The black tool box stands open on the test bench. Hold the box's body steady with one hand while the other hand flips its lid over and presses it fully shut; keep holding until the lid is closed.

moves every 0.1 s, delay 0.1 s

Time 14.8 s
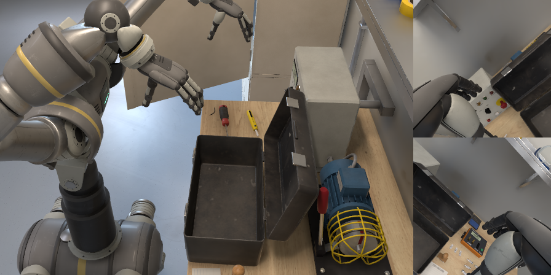C541 R480629423500600500600500496081t513490603i518589604m503590605r489590602l476588586e396626393 L511645517500600500400500505080t513510603i518411604m503411605r489410602l476412586e468632590

hold
R501509499502502500500 L503504495500500499500
R502522497505504500500 L508510487
R502536493509506500500 L513515477500500498500
R502546491511509499500 L517517470499500497500
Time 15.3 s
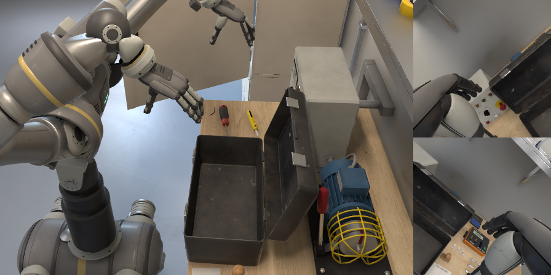C541 R480633423500600503600500493081t513490603i518589604m503590605r489590602l476588586e396629390 L513647515501600500400501505080t513510603i518411604m503411605r489410602l476412586e470632588

R501551491512510499500 L520517466499500496500
R500553492512510500500 L521516465499500496500
R500547494511509500500 L519514468499500496500
R500537495509507500500e508548483 L515510475
